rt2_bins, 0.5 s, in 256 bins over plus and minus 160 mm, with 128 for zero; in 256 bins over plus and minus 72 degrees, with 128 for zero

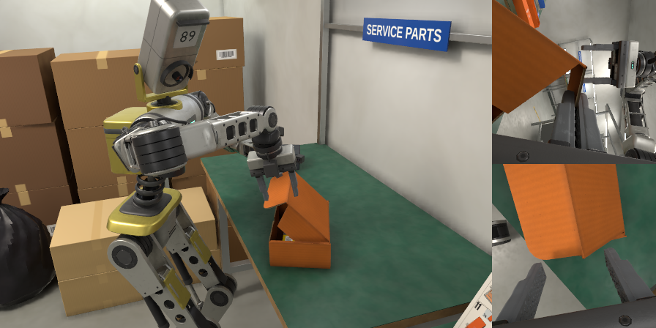R 398 -162 1016, 18 17 -97, 98 5 20, 65. L 369 39 973, 23 -97 8, -40 -2 92, 2. Base. Camera 521 -1091 1469, -20 91 -37, 98 21 -4

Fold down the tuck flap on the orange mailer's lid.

0 128 213 104 125 129 128 117 132 128 113 130 87 128 255 128 128 128
